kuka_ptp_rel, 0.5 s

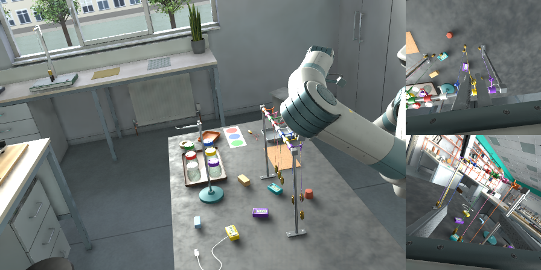R joints 18 38 1 131 -75 62 -53, 488 -138 233, 25 97 -7, 90 -20 39, 128. L joints 136 32 -93 124 122 -95 -59, 420 137 358, 21 13 -97, -52 85 0, 13. Torso joints 614. Base. Camera 219 1144 932, 43 -77 -46, -90 -41 -15

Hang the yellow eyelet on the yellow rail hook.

R: PTP_REL {A1 3.98, A2 5.16, A3 -1.75, A4 -0.99, A5 -5.98, A6 3.93, A7 -3.70}
R: GRIP(75.9)
L: PTP_REL {A1 0.19, A2 -0.23, A3 0.24, A4 -0.22, A5 0.40, A6 -0.18, A7 0.09}
L: GRIP(23.6)
